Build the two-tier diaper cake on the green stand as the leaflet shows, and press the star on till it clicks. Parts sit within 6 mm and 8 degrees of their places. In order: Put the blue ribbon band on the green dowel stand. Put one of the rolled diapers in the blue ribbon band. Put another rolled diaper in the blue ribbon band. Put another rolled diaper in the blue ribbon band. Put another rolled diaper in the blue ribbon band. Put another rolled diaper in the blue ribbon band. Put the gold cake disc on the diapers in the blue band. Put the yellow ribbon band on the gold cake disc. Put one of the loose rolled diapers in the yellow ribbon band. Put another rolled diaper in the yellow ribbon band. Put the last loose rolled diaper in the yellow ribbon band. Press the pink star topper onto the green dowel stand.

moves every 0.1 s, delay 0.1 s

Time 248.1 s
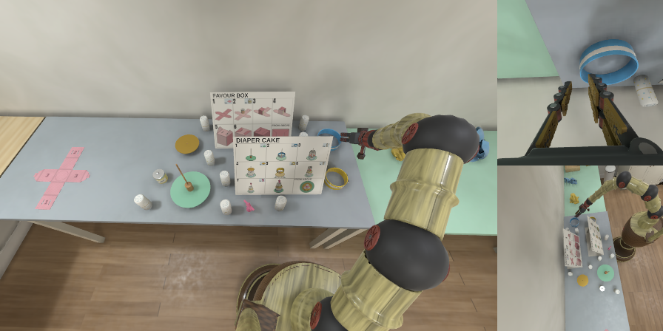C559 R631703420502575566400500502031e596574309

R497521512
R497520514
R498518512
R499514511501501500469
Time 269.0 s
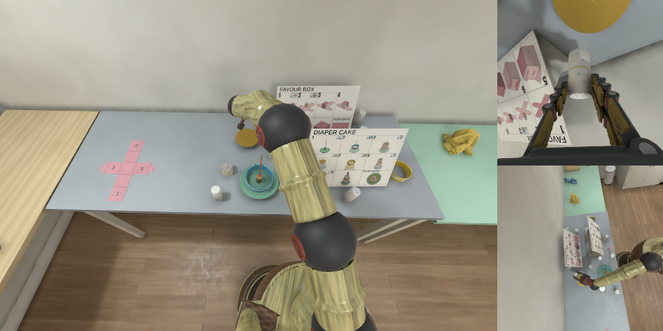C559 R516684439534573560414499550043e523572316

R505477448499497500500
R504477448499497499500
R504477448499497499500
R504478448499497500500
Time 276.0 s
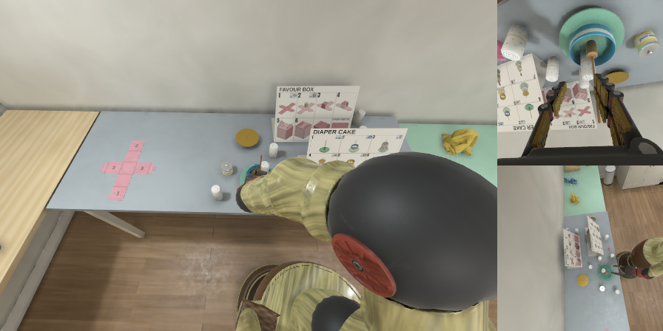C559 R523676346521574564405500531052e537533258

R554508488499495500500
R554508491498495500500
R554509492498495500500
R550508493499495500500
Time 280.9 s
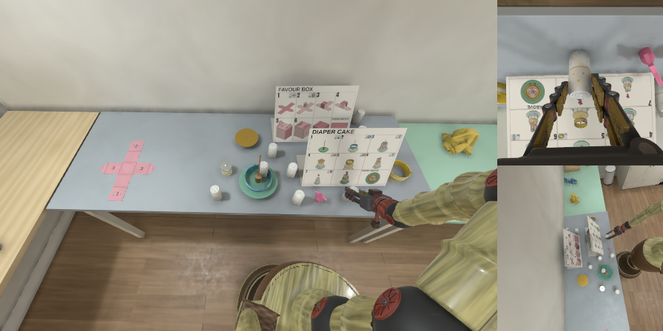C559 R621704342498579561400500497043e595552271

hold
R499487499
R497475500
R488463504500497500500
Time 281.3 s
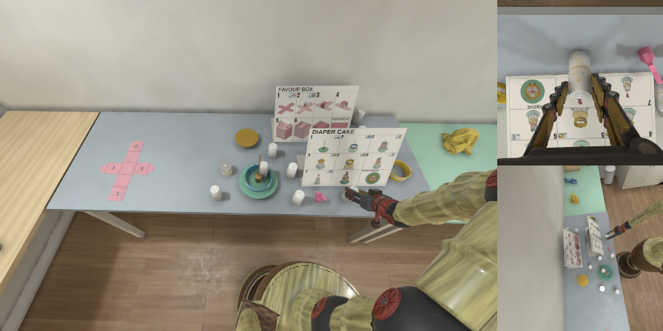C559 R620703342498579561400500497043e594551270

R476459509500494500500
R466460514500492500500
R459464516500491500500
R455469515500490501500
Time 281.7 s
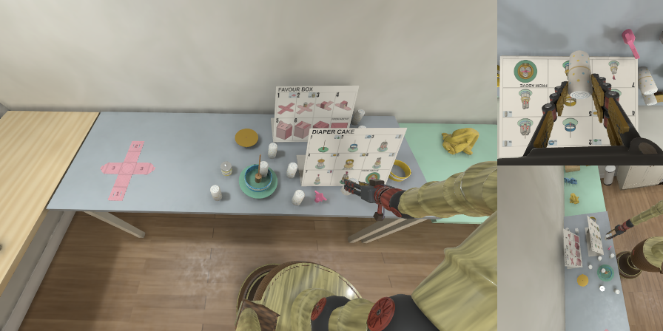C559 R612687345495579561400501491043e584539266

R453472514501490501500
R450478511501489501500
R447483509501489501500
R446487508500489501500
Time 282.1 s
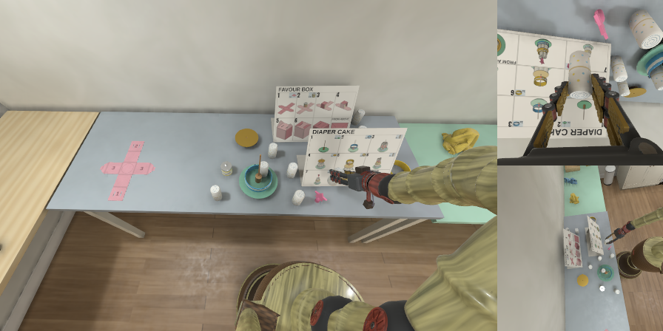C559 R594677351487579560402501478043e574532262

R445490507500489501500
R445491506500488501500
R444492505501489501500
R444491505501489501500
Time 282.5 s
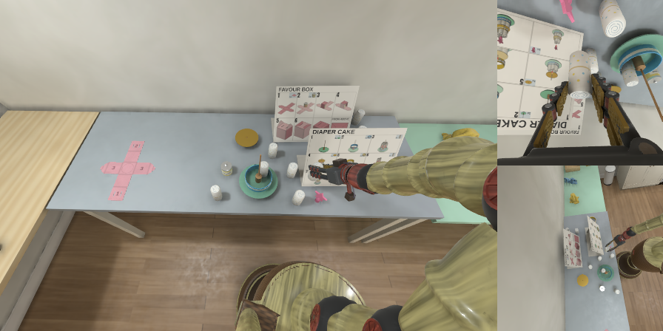C559 R572672354478579557407501464043e566530260

R445491505500489501500
R445491505500489501500
R446493504500490501500
R449492504501491501500
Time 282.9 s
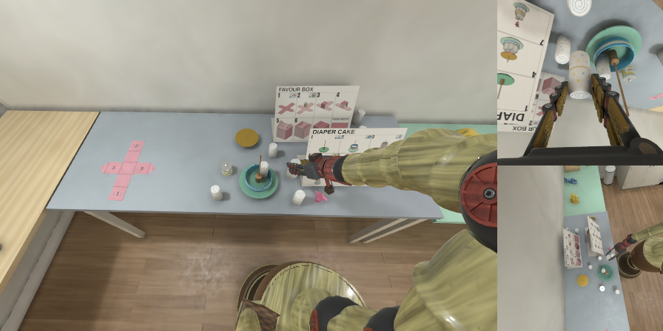C559 R549669356471579553413501451043e560528260

R454493503500493502500
R465494502500495502500
R475495501
R487497500
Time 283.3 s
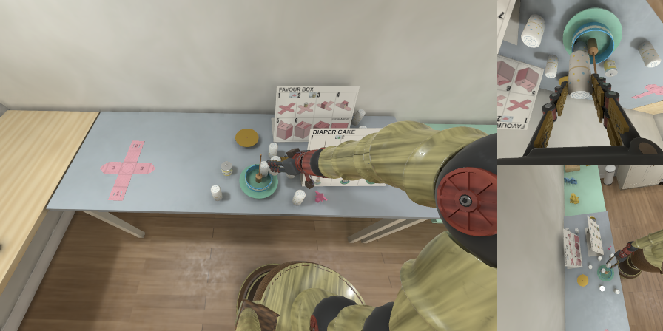C559 R532667358466579550418500443043e555527260

hold
hold
R501498499
R500499499
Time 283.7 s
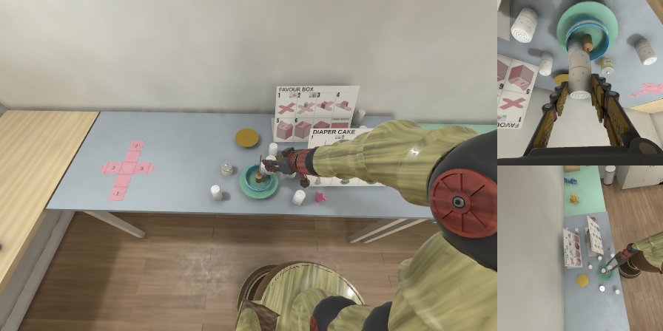C559 R527667358464579550419500442043e554528261

R498506500
R497513502
R498520502
R499523501
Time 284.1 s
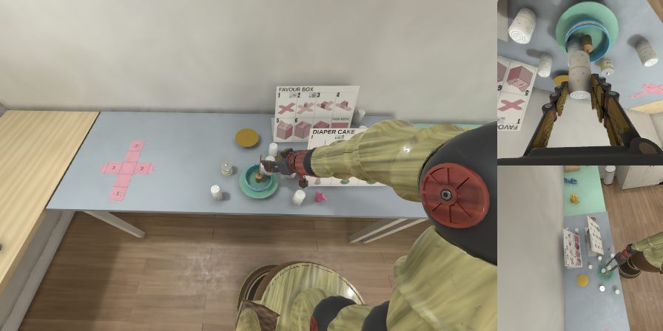C559 R526670359464579550419500442043e553529264

R500527499
R501530498
R501532498
R501531498
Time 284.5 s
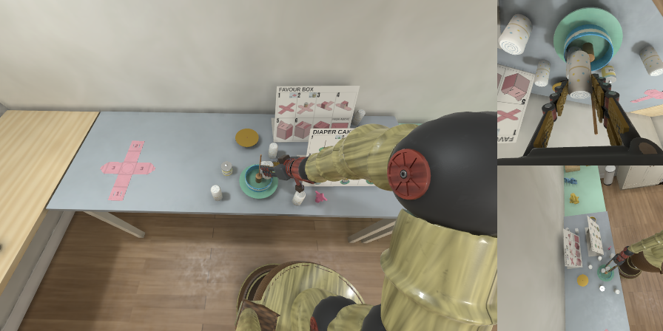C559 R526682359464579550419499442043e553536272

R501526498
R501521498
R501515498
R501511498
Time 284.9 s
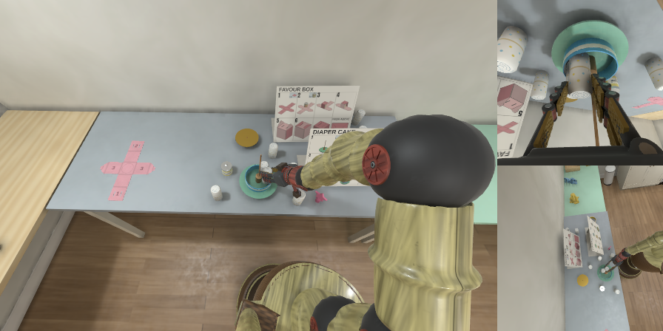C559 R526694359464579550419500442043e553544279

R501506498
hold
hold
R501499499500500500500
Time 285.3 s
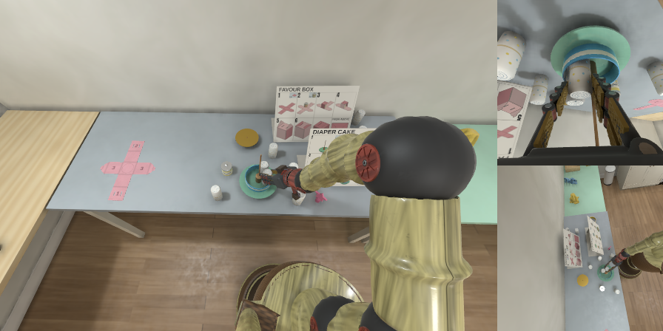C559 R526697359464579550419500442043e553547281

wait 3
R500499499500500500515
R500499499500500500509
hold
hold
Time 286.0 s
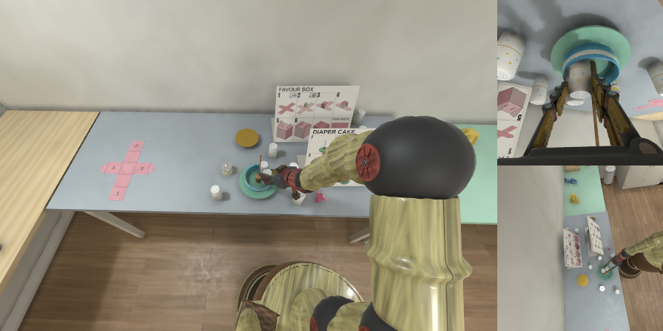C559 R526697359464579550419500442043e553547281

hold
hold
hold
hold
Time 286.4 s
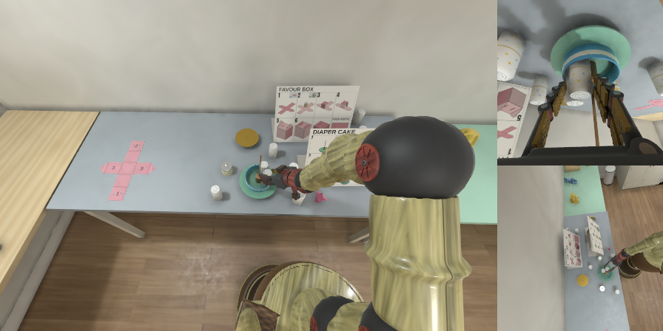C559 R526697359464579550419500442052e553547281

hold
hold
R502498498
R502497498500500499500
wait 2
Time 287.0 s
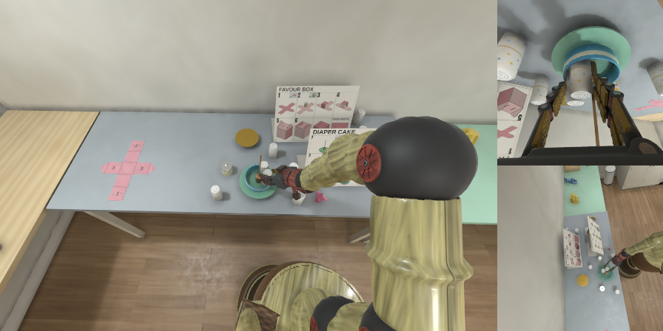C559 R526697359464579550419500442052e553546280

hold
R504491493
R509482487
R513472485
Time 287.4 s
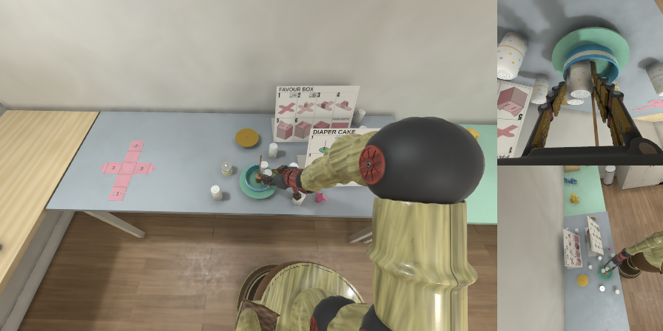C559 R527695357464579550419500442052e553545279

R516468489500501500510
R518469506500502500500
R519474525500504501500
R516484542501505501500
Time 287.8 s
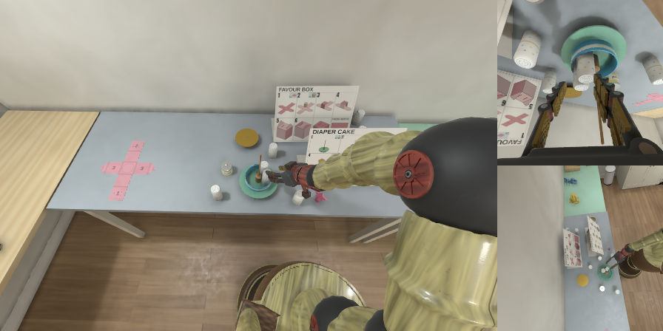C559 R533684356465579551418500443052e556537271

R511493550501506501500
R506500552502506501500
R504503550502506501500
R504508545502505500500
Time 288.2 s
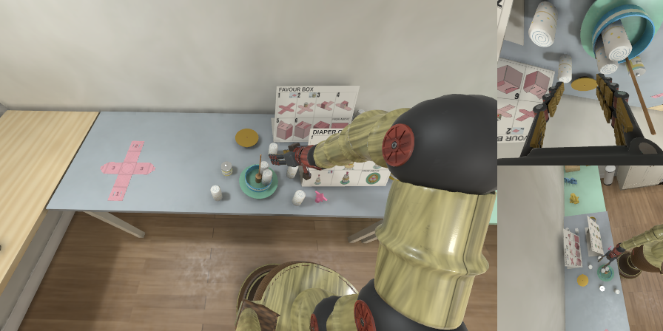C559 R537681375468578554414499449062e557539280

R505510540502505500500
R506510529
R506506520
R504502509
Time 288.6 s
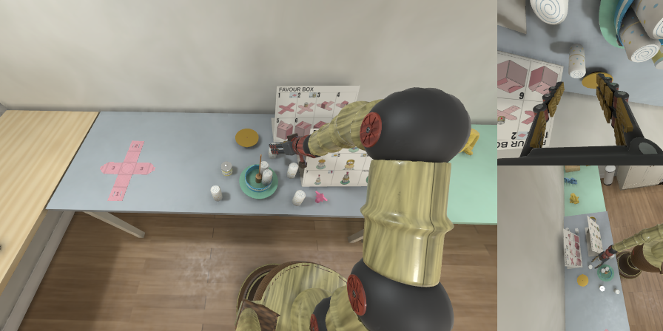C559 R539686393471577557411500455062e557546291

hold
hold
hold
R498506503
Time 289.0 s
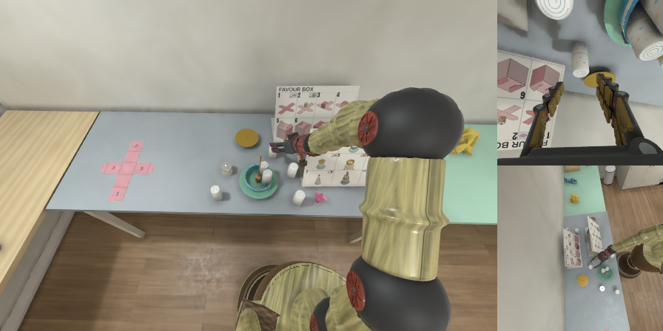C559 R540687394471577557411500455062e557547294

R496514507
R495520509
R495518510
R495516510
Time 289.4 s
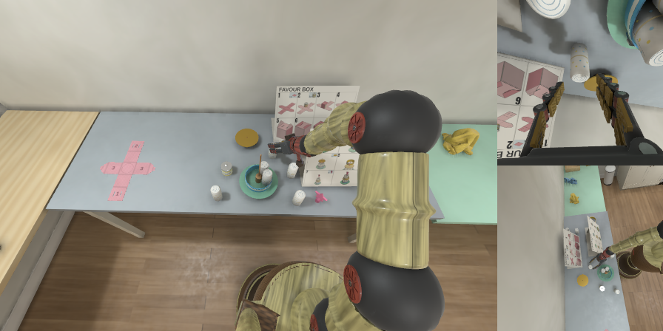C559 R538693398471577557411500455062e557551298

R495513509501501500460
R496512507501500500460
R496508506500500500460
R498505503500500500500
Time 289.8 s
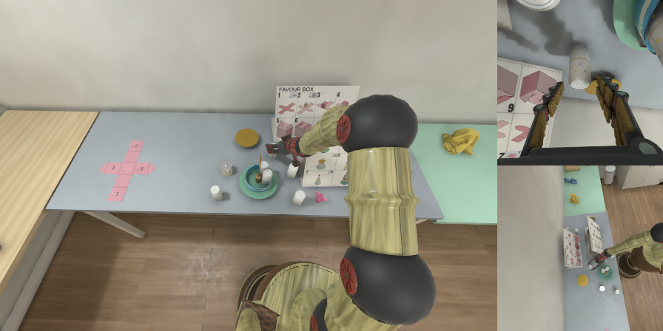C559 R536700402471577557411500455060e555557303

R500500501500500500460
R501498498500500500460
R501497498500500500490
R500498498501500500490
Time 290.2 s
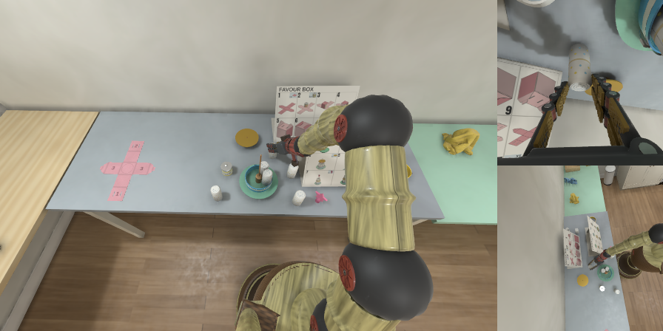C559 R535701403471577557411500455043e555559304

R500499499501500500490
hold
hold
hold
R500486498
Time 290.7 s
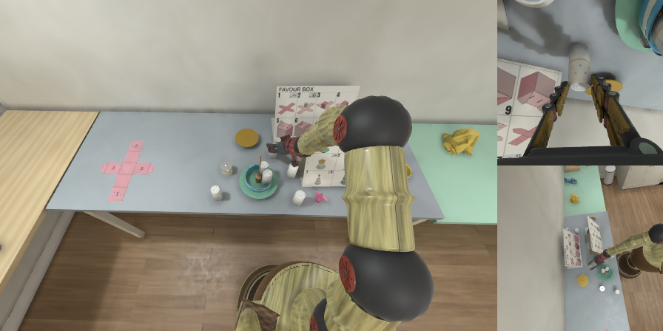C559 R535701403471577558411500455043e555559304

R499472496500499500500
R493459491500496500500
R487454483499492500500
R480452478500489500500
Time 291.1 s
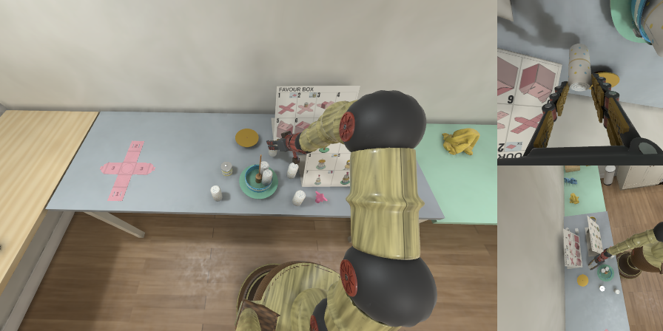C559 R534692401470576557412501453043e555552300

R476455474500487500500
R473458471499485501500
R473458470499484501500
R473459469499484500500
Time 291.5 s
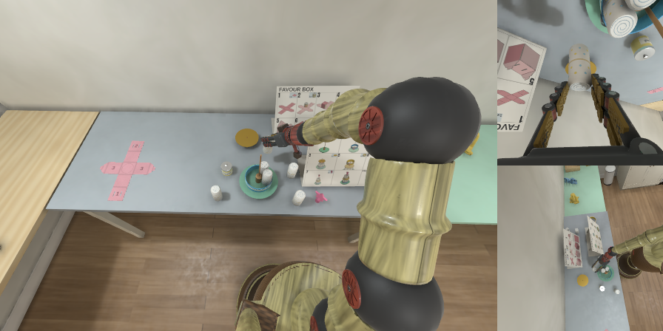C559 R525673392461576551421501439043e553539288

R473460469499484500500
R476463468499485500500
R480468468499486501500
R486477472500490501500
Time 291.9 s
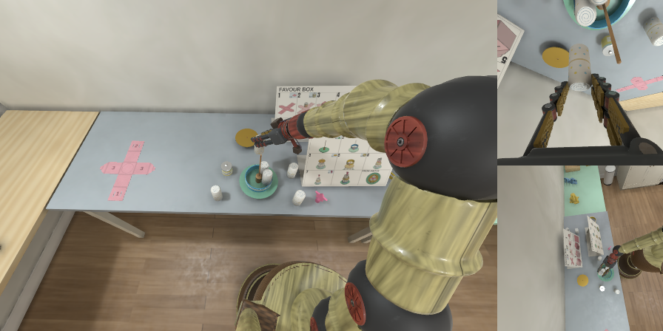C559 R514657380451577542436501423043e552530275

R491485479500494501500
R496492488
hold
hold
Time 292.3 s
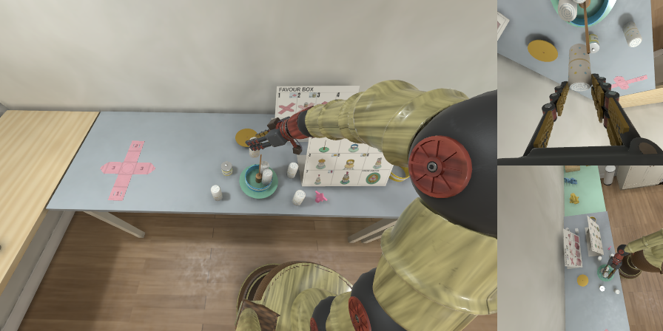C559 R510650372447576537443500418043e552527268

hold
R501506497
R502513496
R503518496
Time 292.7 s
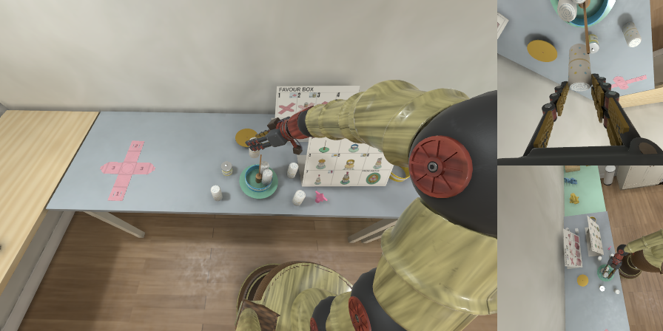C559 R510651372447576536444500417043e552527268

R503519498
R502524498
R501528499
R501531498
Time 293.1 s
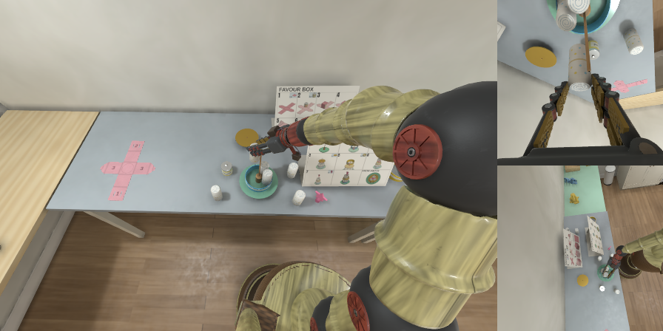C559 R511659371447576536444500417043e552530274

R500531498
R501532498
R501532498
R501532499
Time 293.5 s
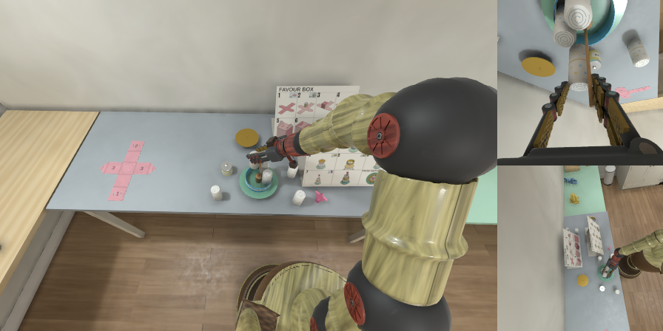C559 R511674371447576536444500417043e551536283

R501531499
R501526499
R501521498
R501515498
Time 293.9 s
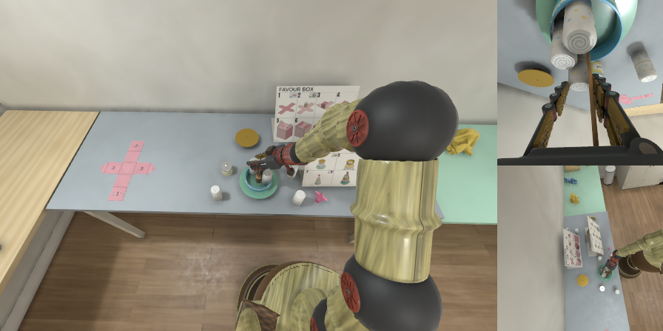C559 R511688371447576536444500417043e551544292

R501512497
hold
R500500499
R500500499
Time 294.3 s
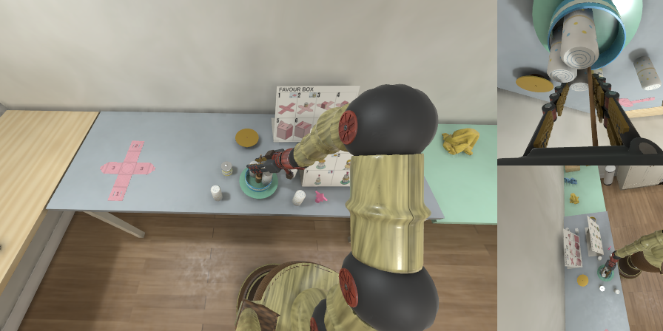C559 R511693371447576536444500417043e551547295

hold
R500498499
hold
hold
